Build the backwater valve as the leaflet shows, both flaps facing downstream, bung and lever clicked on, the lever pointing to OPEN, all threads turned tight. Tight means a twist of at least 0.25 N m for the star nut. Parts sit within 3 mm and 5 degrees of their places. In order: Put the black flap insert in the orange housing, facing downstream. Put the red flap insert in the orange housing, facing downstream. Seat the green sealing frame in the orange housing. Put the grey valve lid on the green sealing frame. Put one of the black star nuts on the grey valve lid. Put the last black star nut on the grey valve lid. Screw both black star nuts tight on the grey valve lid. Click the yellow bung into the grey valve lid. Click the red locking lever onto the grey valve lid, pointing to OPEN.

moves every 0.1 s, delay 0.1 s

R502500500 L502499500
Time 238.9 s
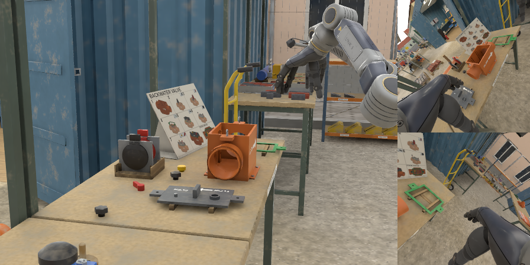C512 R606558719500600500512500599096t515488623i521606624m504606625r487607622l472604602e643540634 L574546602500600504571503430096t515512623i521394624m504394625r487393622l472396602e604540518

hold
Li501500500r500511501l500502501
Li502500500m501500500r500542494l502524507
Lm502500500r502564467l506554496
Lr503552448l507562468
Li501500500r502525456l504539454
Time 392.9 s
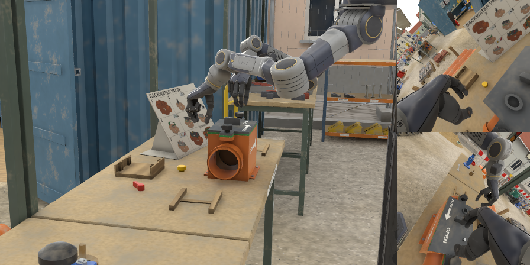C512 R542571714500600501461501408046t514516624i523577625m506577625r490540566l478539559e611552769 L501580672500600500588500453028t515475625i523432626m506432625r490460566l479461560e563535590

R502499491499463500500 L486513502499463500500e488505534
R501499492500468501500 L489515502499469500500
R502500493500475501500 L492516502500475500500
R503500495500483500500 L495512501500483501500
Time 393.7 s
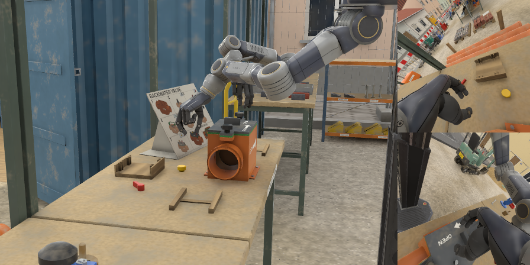C512 R542571708500600500532500405046t514516624i523577625m506577625r490540566l478539559e595542765 L493590674500600501598500522028t515475625i523432626m506432625r490460566l479461560e558539610

hold
hold
hold
R502500501 L501499500
R503500503 L502499502
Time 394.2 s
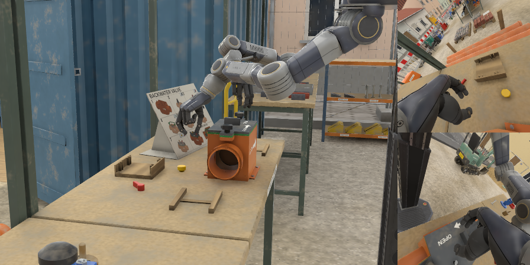C512 R542571708500600500532500405046t514516624i523577625m506577625r490540566l478539559e595542765 L493590674500600500598499522028t515475625i523432626m506432625r490460566l479461560e558539610

R504499503 L503498503
R503499502 L502499502
hold
hold
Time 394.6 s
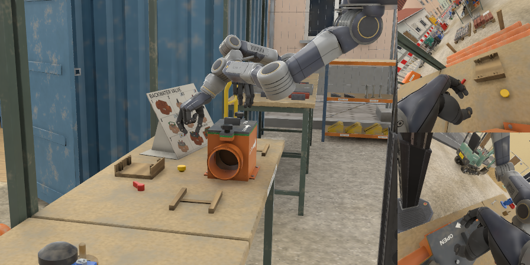C512 R543571710500600500532500405046t514516624i523577625m506577625r490540566l478539559e596542766 L494590675500600500598500522028t515475625i523432626m506432625r490460566l479461560e558539610

hold
B502499502
B509496508
B518492516
B527489523
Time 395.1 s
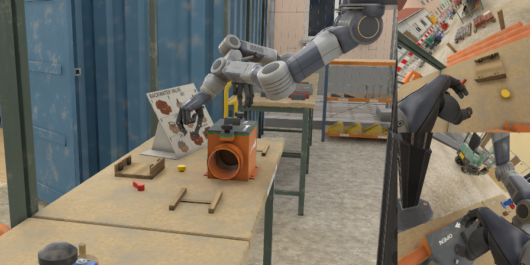C512 R542571709500600500533500406046t514516624i523577625m506577625r490540566l478539559e594542766 L493589674500600501597500523028t515475625i523432626m506432625r490460566l479461560e557539610

B535485529
B542483535
B546481539
B548480541
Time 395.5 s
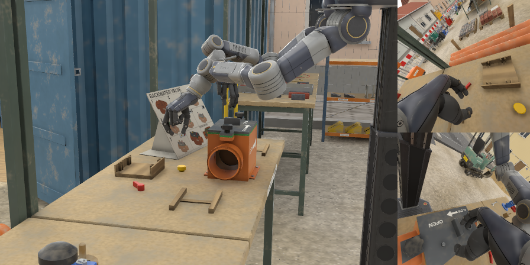C512 R525571709500600500541500409046t514516624i523577625m506577625r490540566l478539559e572542770 L479590669500600500595499531028t515475625i523432626m506432625r490460566l479461560e549539612

B548480542
L503498499 B547481540
B544483537
B539485534
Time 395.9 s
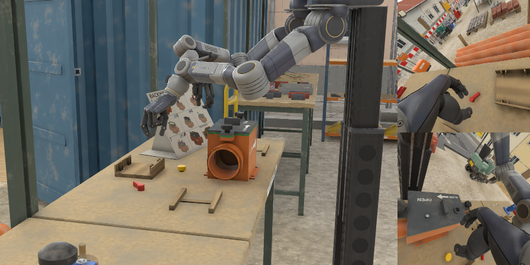C512 R502571705500600500552500415046t514516624i523577625m506577625r490540566l478539559e541542772 L462590660500600500590500543028t515475625i523432626m506432625r490460566l479461560e539539612

B532487528
B524489520
B515493512
B505498505
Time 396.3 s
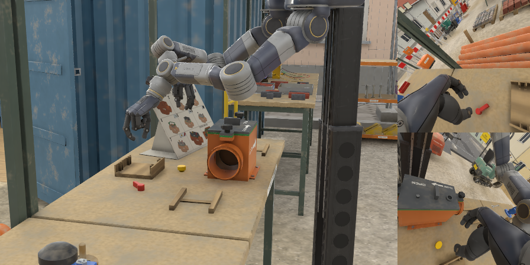C512 R485572701501600500560500420046t514516624i523577625m506577625r490540566l478539559e519542771 L449590653501600500586499551028t515475625i523432626m506432625r490460566l479461560e531539611

hold
hold
hold
hold
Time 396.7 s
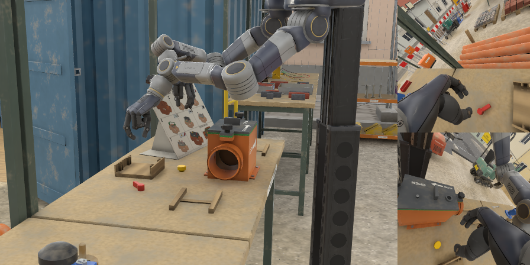C512 R486571700500600500561500420046t514516624i523577625m506577625r490540566l478539559e517542770 L450589651500600501586500552028t515475625i523432626m506432625r490460566l479461560e531539611

hold
hold
hold
hold
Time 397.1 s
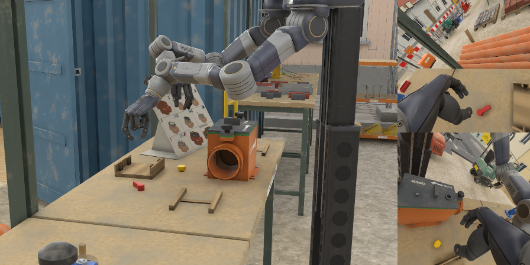C512 R484572700500600500561500420046t514516624i523577625m506577625r490540566l478539559e517542770 L449590652500600500586499552028t515475625i523432626m506432625r490460566l479461560e530539611

hold
R500506499 L500506499
R500515499 L500513500
R501527499 L501525500
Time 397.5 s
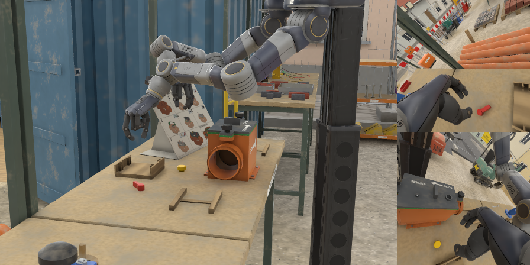C512 R485572700500600500561500420046t514516624i523577625m506577625r490540566l478539559e517542770 L449590651500600500585500552028t515475625i523432626m506432625r490460566l479461560e530539611

R501539499 L500535499
R501550498 L500542498e504511509
R500557498 L500545497e503510510
R500557498 L500538498e502509511
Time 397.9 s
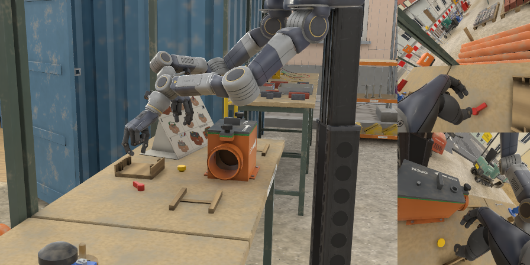C512 R485589700500600500561500420046t514516624i523577625m506577625r490540566l478539559e521548768 L449605651501600500586499552028t515475625i523432626m506432625r490460566l479461560e532544614

R500553499 L501528499
R501543499 L501517499
R501533499 L501509500
R501520499
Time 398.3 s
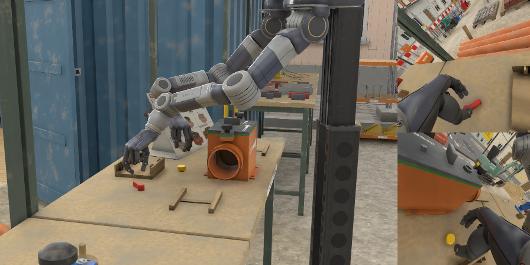C512 R484613699501600500561500420046t514516624i523577625m506577625r490540566l478539559e525553764 L448619650501600500586499552028t515475625i523432626m506432625r490460566l479461560e533547618

R501509499 L501500499
R501503500
hold
R501499500
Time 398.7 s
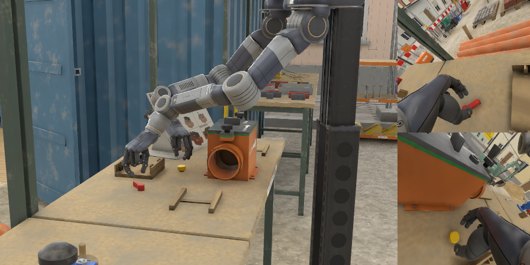C512 R484619699500600500561500421046t514516624i523577625m506577625r490540566l478539559e525554762 L448620650500600500586499552028t515475625i523432626m506432625r490460566l479461560e533548619

hold
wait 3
R501498499
hold
hold
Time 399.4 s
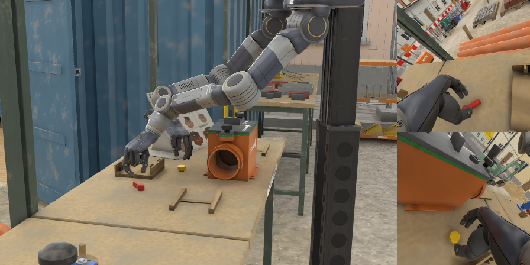C512 R484619699500600500561500420046t514516624i523577625m506577625r490540566l478539559e525554762 L448620650500600500586500552028t515475625i523432626m506432625r490460566l479461560e533548619

hold
R501504500e498498500 L502503499
R501509500e498498499 L502508498
R502514500 L502513498499501501500
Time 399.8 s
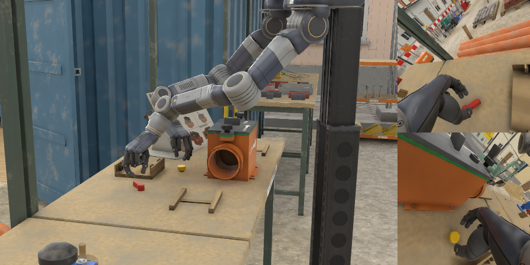C512 R484620699500600500561500420046t514516624i523577625m506577625r490540566l478539559e525554762 L448621650500600500586499552028t515475625i523432626m506432625r490460566l479461560e533548619

R502517499 L502516498
R502517499 L502517498500500500500
R501515499500501501500t501504500i500496500m500496500 L501515498t500495500i500505500m500504500
R501511500t501505500 L501510499t500494500m500505500
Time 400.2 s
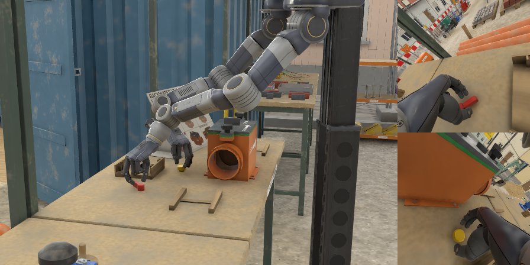C512 R484627699500600500560500420046t515516624i523577625m506577625r490540566l478539559e525555759 L448628649500600500586500551028t515475625i523432626m506432625r490460566l479461560e534550621

R501507500500500500500i500496500m500495500 L502506500t500494500i500506500m500505500
Rt500504500i500496500m500495500 Lt500495500i500506500m500505500
Rt500504500i500496500 Lt500495500i500506500m500505500
Rt500504500i500496500m500495500 Lt500495500i500506500m500505500
